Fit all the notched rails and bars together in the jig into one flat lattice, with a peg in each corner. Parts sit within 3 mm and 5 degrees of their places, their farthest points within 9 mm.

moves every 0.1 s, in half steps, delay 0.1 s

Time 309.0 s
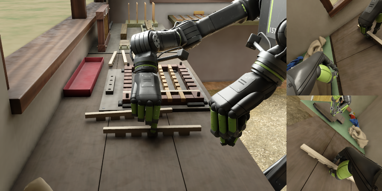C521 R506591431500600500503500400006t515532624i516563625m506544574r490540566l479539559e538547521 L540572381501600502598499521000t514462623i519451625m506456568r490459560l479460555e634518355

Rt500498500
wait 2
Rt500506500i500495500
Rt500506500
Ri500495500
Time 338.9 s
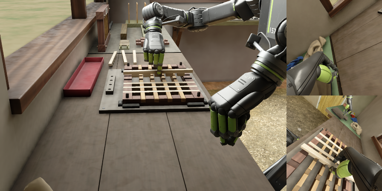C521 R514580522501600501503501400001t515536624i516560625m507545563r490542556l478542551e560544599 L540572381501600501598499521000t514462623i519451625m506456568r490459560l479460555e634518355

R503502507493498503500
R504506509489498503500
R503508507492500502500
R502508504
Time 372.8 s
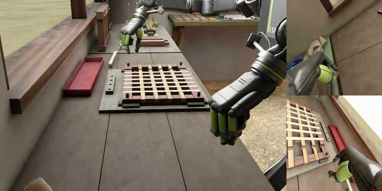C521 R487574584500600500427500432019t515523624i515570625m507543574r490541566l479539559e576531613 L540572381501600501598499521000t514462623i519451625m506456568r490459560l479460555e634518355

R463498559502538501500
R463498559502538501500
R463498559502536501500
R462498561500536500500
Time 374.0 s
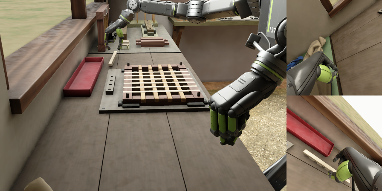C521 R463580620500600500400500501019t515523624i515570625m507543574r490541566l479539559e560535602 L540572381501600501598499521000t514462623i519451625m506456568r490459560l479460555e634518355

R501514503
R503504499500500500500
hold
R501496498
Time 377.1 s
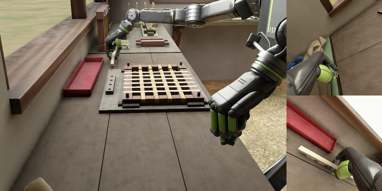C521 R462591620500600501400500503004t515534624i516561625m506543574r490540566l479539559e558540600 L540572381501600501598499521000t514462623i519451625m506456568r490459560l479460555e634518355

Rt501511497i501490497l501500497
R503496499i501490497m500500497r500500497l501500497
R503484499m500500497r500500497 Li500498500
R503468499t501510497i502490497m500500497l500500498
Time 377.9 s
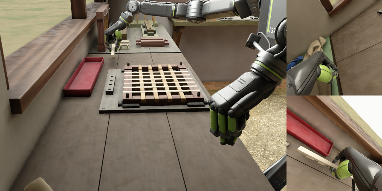C521 R463579620499600501400499501001t515535623i516559625m506544566r491540559l479539553e560535603 L540572381501600501598499521000t514462623i519451625m506456568r490459560l479460555e634518355

R537464452500466500500m500500497l500501499
R539486449500464500500m500501498r499501499l500501499
R540496447500464500500
R540498447498462499500
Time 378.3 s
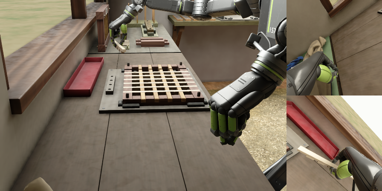C521 R471573610499600501403499477002t515535623i516559625m506544563r490541557l479541552e567533608 L540572381501600501598499521000t514462623i519451625m506456568r490459560l479460555e634518355

R540498447498462499500m500501499r500501499l500501499
R540498447498462499500
R543498447500462500500
R543496447500462500500
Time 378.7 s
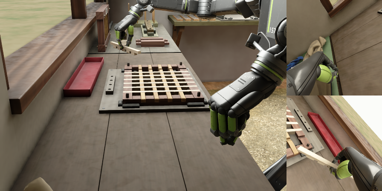C521 R479573598499600500413500451002t515535623i516559625m506545562r490542556l478542551e573532612 L540572381501600501598499521000t514462623i519451625m506456568r490459560l479460555e634518355

R542496448498462499500
R540498447498462499500
R540498447500462500500
R540498447501462498500
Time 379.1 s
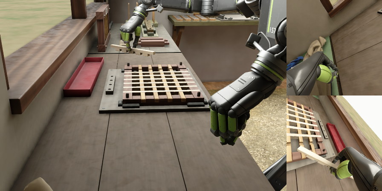C521 R488573587499600500430500428002t515535623i516559625m506545562r490542556l478542551e577531614 L540572381501600501598499521000t514462623i519451625m506456568r490459560l479460555e634518355

R540498447499462497500
R540498447498462499500
R540498447500462500500t502511497r500501499
R540498447500464500500
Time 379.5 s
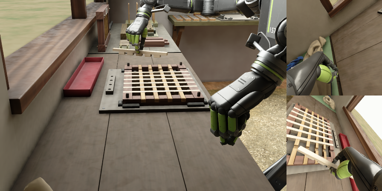C521 R497573576500600500453500412002t515535623i516559625m506545562r490542556l478542551e578531614 L540572381501600501598499521000t514462623i519451625m506456568r490459560l479460555e634518355

R540498447498464499500
R542500448501462498500e490500496
R539500449500464500500e487502494
R536502454500466500500
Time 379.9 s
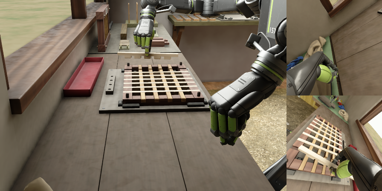C521 R505573565500600501480501402002t516536624i516560625m506545562r490543556l478542551e577531614 L540572381501600501598499521000t514462623i519451625m506456568r490459560l479460555e634518355

R534512457498470499500
R528518463498474499500
R519522477501482498500
R509524489500492500500
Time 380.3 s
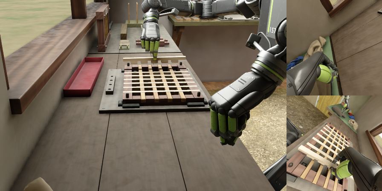C521 R512576556500600500501500400002t516536624i516560625m506545562r490543556l478542551e575534612 L540572381501600501598499521000t514462623i519451625m506456568r490459560l479460555e634518355

R505516496
hold
R502496501500500500500
hold
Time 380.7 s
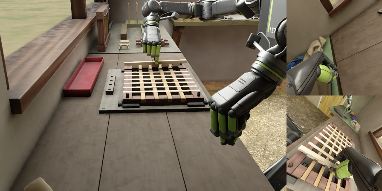C521 R512579556500600500503500400002t516536624i516560625m506545562r490543556l478542551e575535612 L540572381501600501598499521000t514462623i519451625m506456568r490459560l479460555e634518355

hold
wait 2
R503502499497506501500
R502506501494512501500
R502506501496510502500
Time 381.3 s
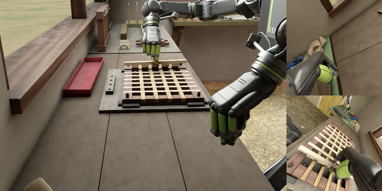C521 R512579555500600499501499400002t516536624i516560625m506545562r490543556l478542551e575535612 L540572381501600501598499521000t514462623i519451625m506456568r490459560l479460555e634518355

R502504501
hold
R500500500
hold
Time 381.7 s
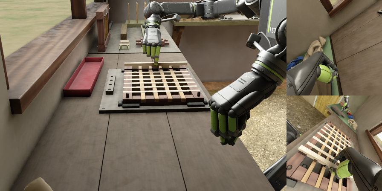C521 R512581556499600498497498400002t516536624i516560625m506545562r490543556l478542551e577534613 L540572381501600501598499521000t514462623i519451625m506456568r490459560l479460555e634518355

Li500498500
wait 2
R503500499
R502502501
R503508502
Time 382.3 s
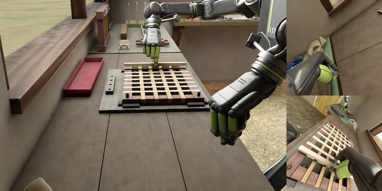C521 R512581555499600498497498400002t516536624i516560625m506545562r490543556l478542551e577534613 L540572381501600501598499521000t514462623i519451625m506456568r490459560l479460555e634518355

R502514501
R503516499
R503516499
R502512501
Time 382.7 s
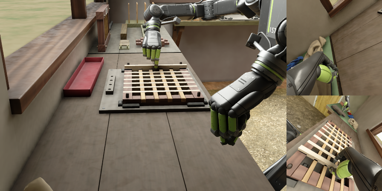C521 R513584556499600498497498400002t516536624i516560625m506545562r490543556l478542551e577535613 L540572381501600501598499521000t514462623i519451625m506456568r490459560l479460555e634518355

R502508501498500499500
hold
R503504499500500500500
hold
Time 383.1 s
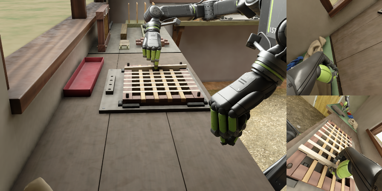C521 R513585556499600497497497400002t516536624i516560625m506545562r490543556l478542551e577535613 L540572381501600501598499521000t514462623i519451625m506456568r490459560l479460555e634518355

hold
R501508498t503518493i503482493m500500501r500500501l500500501
R501516498t504527488i505474487
R501522498i504473487
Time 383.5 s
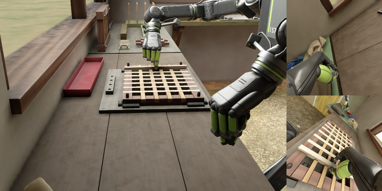C521 R512585556499600497497497400001t516536624i517559625m506545563r490543556l478542551e577535613 L540572381501600501598499521000t514462623i519451625m506456568r490459560l479460555e634518355

R500524500t504528487
R500518500r499500499l501500499
R503518499
hold
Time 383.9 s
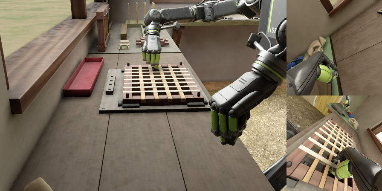C521 R512588556499600497496497400001t516536623i517559624m506545563r490543556l478542551e577536613 L540572381501600501598499521000t514462623i519451625m506456568r490459560l479460555e634518355

hold
hold
R502514501
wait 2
R501506498t502514495i502486495
R501500498500500500500t500500501i500499500
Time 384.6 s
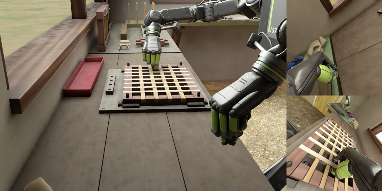C521 R512589556499600497496497400001t515536623i517559625m506545563r490543556l478542551e577536613 L540572381501600501598499521000t514462623i519451625m506456568r490459560l479460555e634518355

R501498498t500498500i500502500
Rt500497500i500504500
Rt500489499i499512500m500500502r500499502l500499501
R502496501t500474499i499524500m500497504r501497503l501498505
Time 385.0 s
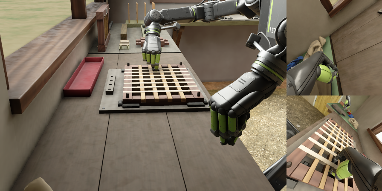C521 R512589555499600497496497400006t515532624i517562625m506545563r490543556l478542551e577536613 L540572381501600501598499521000t514462623i519451625m506456568r490459560l479460555e634518355

R502484501t500477500i499520501m500498508r500498506l500499504
R501466503t500486500i499514500m500499507r500499504l501498504
R500446512500504500500t499487501i499513500m500501506l500499504
R500426526500508500500t499488501i499511500r500501504l501499504
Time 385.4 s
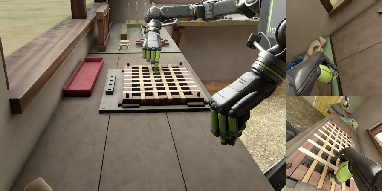C521 R512584556499600497496497400034t516514624i516582625m506543571r490540561l479540556e577535613 L540572381501600501598499521000t514462623i519451625m506456568r490459560l479460555e634518355

R502426553503516499500t500496500i500502500m500500502l500500503
R501438578503524499500t500501500i500498500r500500502
R499450596502530497500t500503500i500496500r500500502
R499460603502532497500
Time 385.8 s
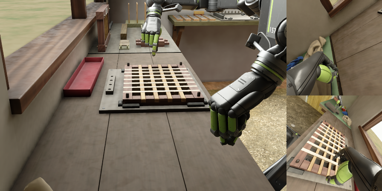C521 R512570569499600498482498402042t515507624i515586625m506543574r490541565l478539559e583526617 L540572381501600501598499521000t514462623i519451625m506456568r490459560l479460555e634518355

R498464600502532497500r500500501
R499468589501528498500t500501500
R499476566503522499500
R499484539503514499500
